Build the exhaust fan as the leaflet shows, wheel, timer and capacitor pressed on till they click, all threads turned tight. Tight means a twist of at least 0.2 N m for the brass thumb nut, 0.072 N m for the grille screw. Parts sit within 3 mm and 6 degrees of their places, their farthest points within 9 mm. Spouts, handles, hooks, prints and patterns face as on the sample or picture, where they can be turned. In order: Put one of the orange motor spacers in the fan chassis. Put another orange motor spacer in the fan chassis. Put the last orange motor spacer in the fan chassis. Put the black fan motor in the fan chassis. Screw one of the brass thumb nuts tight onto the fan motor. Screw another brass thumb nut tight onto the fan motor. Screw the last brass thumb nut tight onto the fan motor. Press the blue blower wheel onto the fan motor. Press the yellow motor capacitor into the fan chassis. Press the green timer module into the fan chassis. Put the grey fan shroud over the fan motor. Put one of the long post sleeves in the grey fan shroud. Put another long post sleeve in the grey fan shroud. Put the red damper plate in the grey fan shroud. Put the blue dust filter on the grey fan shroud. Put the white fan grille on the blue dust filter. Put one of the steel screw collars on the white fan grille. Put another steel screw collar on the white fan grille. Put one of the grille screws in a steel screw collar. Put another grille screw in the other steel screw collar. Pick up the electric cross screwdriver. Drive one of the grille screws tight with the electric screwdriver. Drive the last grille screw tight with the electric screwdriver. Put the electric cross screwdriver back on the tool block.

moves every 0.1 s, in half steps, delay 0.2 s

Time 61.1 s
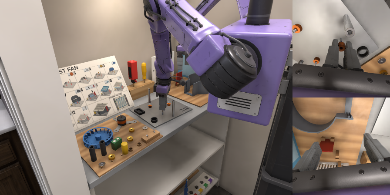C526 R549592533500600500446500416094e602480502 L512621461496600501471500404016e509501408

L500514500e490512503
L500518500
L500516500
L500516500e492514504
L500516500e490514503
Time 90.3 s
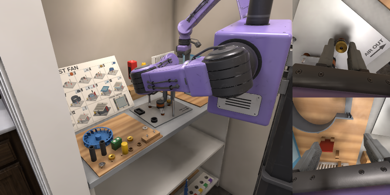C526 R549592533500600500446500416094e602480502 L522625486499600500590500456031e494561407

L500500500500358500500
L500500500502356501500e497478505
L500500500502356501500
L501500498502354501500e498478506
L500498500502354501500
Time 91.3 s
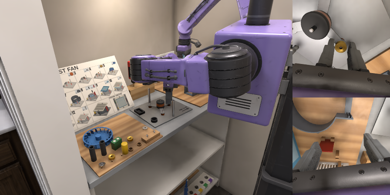C526 R549592533500600500446500416094e602480502 L522625486500600500513500599031e494551409

L500498500502354501500
L500500500502356501500e504474508
L500500500502356501500
L501500498501356498500e505468506
L498498499501354498500
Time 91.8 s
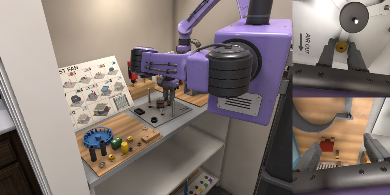C526 R549592533500600500446500416094e602480502 L522625486499600500424499565031e494545411

L500500500501354498500e510470510
L500500500500356500500
L500500500500356500500e515466510
L500498500500356500500e514464508
L500500500502356501500
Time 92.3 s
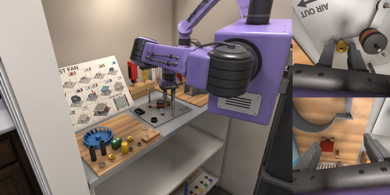C526 R549592533500600500446500416094e602480502 L522625486500600500404500471031e496539413

L500500500502354501500e519466511
L500500500502354501500
L500498500503354500500e522464511
L498498499503360500500
L500500497501384498500
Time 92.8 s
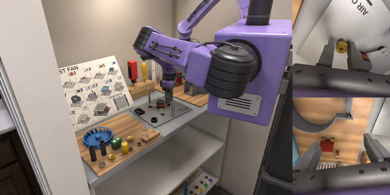C526 R549592533500600500446500416094e602480502 L522625486499600500473499404031e500531415

L498502499500416500500e515482506
L500502500500450500500
L500500500
hold
L500500500500498500469
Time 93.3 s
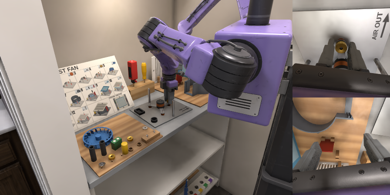C526 R549592533500600500446500416094e602480502 L522625486500600500545500411031e504526417

hold
L500500500
hold
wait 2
L500500500500546500500
L500500500500592500500e480522491
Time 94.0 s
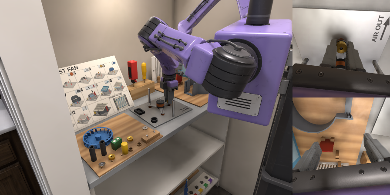C526 R549592533500600500446500416094e602480502 L522625486499600500549500413023e504526417

L500500500498628499500
L500500500498642499500e472540487
L500500500498646499500
L500500500498648499500e474542484
L500500500500648500500
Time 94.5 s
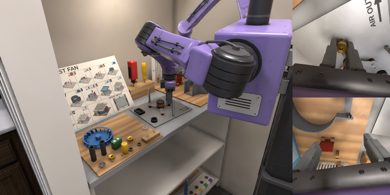C526 R549592533500600500446500416094e602480502 L522625486500600500493500400023e501530415

L500500500500648500500e479544488
L500500500499648502500
Re500502500 L500500500499648502500e485542490
L500498500499648502500
L500498500497648500500e491538491
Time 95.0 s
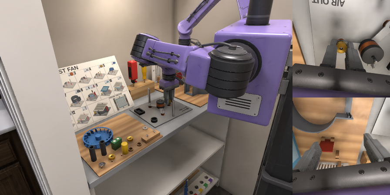C526 R549592533500600500446500416094e602480502 L522625486500600500412500453022e496537413

L500498500497648500500
L500498500497648500500e494536491
L500498500500648500500
L500498500498648499500e495534489
L500498500498650499500
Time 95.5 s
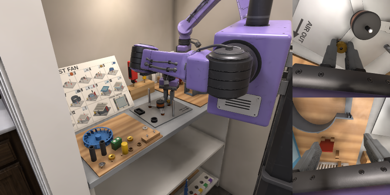C526 R549592534500600500446500416094e603481502 L522625486499600500414500551022e494545411

L500498500498650499500e499532492
L500498500498648499500
L500498500498648499500e500532493
L500498500500648500500
L500498500499648502500e502530494
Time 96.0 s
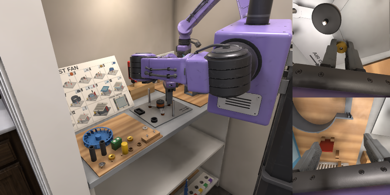C526 R549592533500600500446500416094e602480502 L522625486500600500499500600022e494551409

L500498500499648502500
L500498500499648502500e503526495
L500498500499650502500
L500498500499650502500e505526496
L500498500499650502500
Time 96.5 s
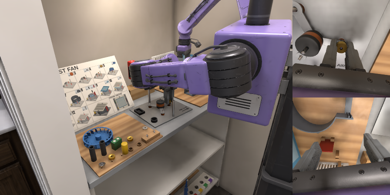C526 R549592533500600500446500416094e602480502 L522625486500600500584500554022e494556408

L500498500499642502510e507524497
L500498500499602502509
L501500498500558500500
L500500500500524500500
L501500498500500500500
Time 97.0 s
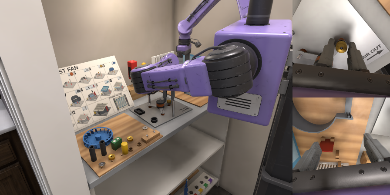C526 R549592533500600500446500416094e602480502 L522625486499600500592500461031e495561407

L500500500500458500500
L501500498500412500500e498488503
L500500500500378500500
L500500500500362500500e498482503
L500500500500358500500
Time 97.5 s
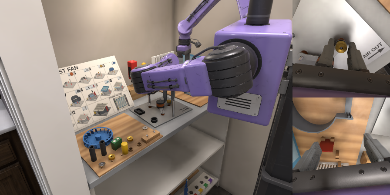C526 R549592533500600500446500416094e602480502 L522625486499600500595501468031e494560407

L500500500502356501500e498480503
L500498500502356501500
L500500500503356500500e496482502
L498498499503354500500
L500500500501354498500e498478503
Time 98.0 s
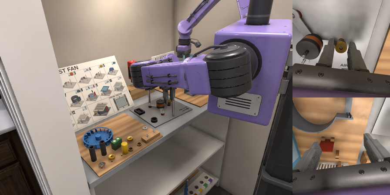C526 R549592533500600500446500416094e602480502 L522625486499600500580501560031e494556408

L498498499500354500500
L500500500500356500500e503472510
L500500500500356500500e503474507
L500500500500356500500
L501500498501356498500e501472506
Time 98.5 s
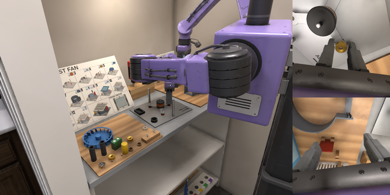C526 R549592533500600500446500416094e602480502 L522625486499600500493500600031e494550410

L500500500502354501500
L501500498502354501500e506468509
L500498500500354500500
L500498500501356498500e505472506
L500498500501356498500
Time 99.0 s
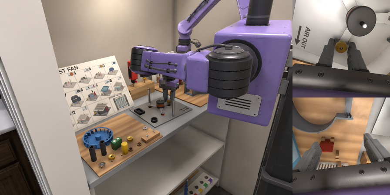C526 R549592533500600500446500416094e602480502 L522625486499600500412499548031e494544411

L500500500502356501500e510468507
L498500499500356500500
L498500499500356500500e515466510
L500498500502354501500
L500498500502354501500e517466510
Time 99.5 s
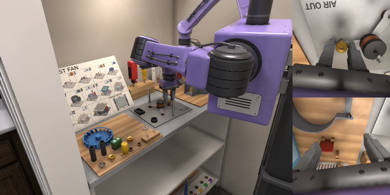C526 R549592533500600500446500416094e602480502 L522625486499600500412499453031e496538413

L500500500502354501500
L500500500503356500500e520466509
L498500499503360500500
L500500500501384498500
L498500499500414500500e515480506
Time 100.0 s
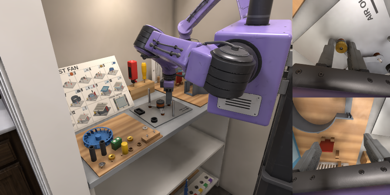C526 R549592533500600500446500416094e602480502 L522625486499600500492500400031e500530415

L500500500500450500500
hold
hold
L500500500500498500469
hold
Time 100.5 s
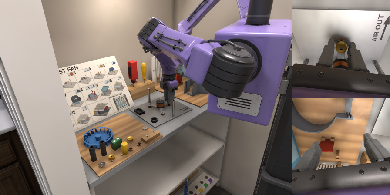C526 R549592534500600500446500416094e602480502 L522625486500600500548500412031e503526417

hold
L500500500
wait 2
L500500500500546500500
L500500500500592500500e480524491
L500500500500628500500
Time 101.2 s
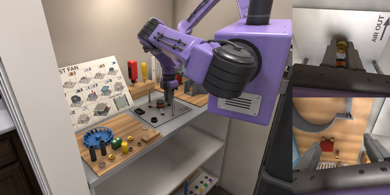C526 R549592533500600500446500416094e602480502 L522625486500600500549500413023e503526417

L500500500498642499500e472540485
L500500500498646499500
L500500500498648499500e478542489
L500500500500648500500e478542487
L500500500500648500500
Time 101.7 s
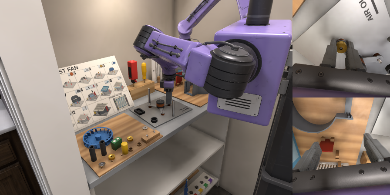C526 R549592533500600500446500416094e602480502 L522625486500600500474500403023e499532415

L500500500500648500500e484538488
L500500500499648502500
L500500500499650502500e488542489
L500500500499650502500
L500500500497648500500e492538487
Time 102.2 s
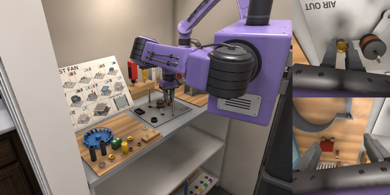C526 R549592533500600500446500416094e602480502 L522625486500600500404500472023e495539412

L500500500497648500500
L500500500498648499500e496532492
L500500500498648499500e495534489
L500500500498648499500
L500500500498648499500e499532492
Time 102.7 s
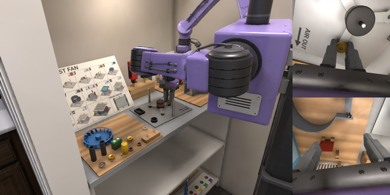C526 R549592533500600500446500416094e602480502 L522625486499600500426500567022e494546411

L500500500500648500500
L500500500499650502500e500530493
L500500500499650502500
L500498500499650502500e502528494
L500498500497648500500
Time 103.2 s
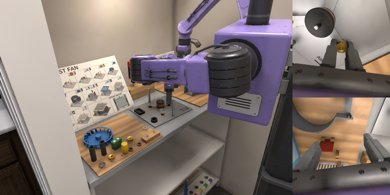C526 R549592533500600500446500416094e602480502 L522625486500600500519500598022e493552409

L500498500497648500500e505528493
L500498500497648500500
L500498500500648500500e505526496
L500498500500648500500
L500498500500642500510e505524496
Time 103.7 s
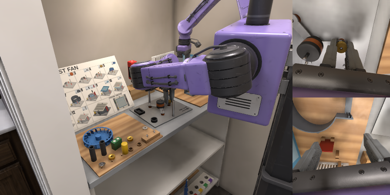C526 R549592534500600500446500416094e602480502 L522625486500600500594500535022e494558408

L500498500500604500509
L500500500500560500500
hold
L501502498500500500500
L501500498500456500500
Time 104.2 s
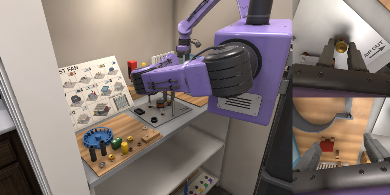C526 R549592533500600500446500416094e602480502 L522625486500600500589500454031e495561407

L501500498500410500500e498488503
L500500500500376500500
L500500500500360500500e498484503
L500498500500354500500
L500500500502352501500e498480506
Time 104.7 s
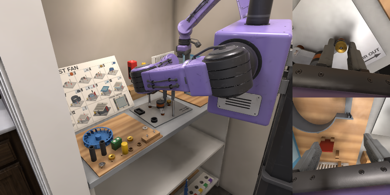C526 R549592533500600500446500416094e602480502 L522625486500600500599500486031e494560407

L500498500502352501500
L500500500502352501500e498480503
L500498500502352501500
L500500500501352498500e498476503
L498500499501352498500
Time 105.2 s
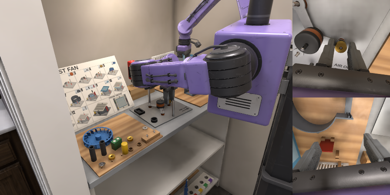C526 R549592533500600500446500416094e602480502 L522625486499600500564501576031e494555409

L498500499501352498500e500474507
L500500500500352500500
L500500500500352500500e503474507
L501498498500352500500
L500498500502352501500e504472508
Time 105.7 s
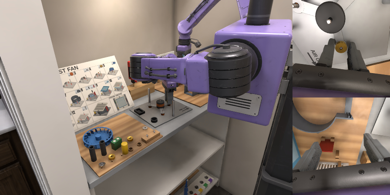C526 R549592533500600500446500416094e602480502 L522625486500600500469500595031e494550410

L501498498502352501500
L500500500502352501500e507468507
L500500500501352498500
L500500500501354498500e507472510
L500500500501354498500
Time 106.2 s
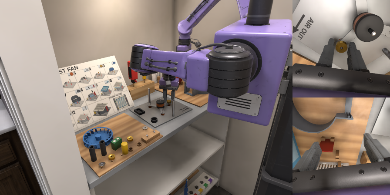C526 R549592533500600500446500416094e602480502 L522625486499600500403499523031e495543411

L498500499500352500500e511468508
L498500499500352500500
L500498500502356501500e518464513
L500500500502382501500
L500500500502414501500
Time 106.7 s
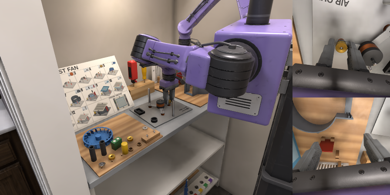C526 R549592533500600500446500416094e602480502 L522625486500600499429499430031e497536413

L501500498500450500500
hold
hold
L500500500501498498469
hold
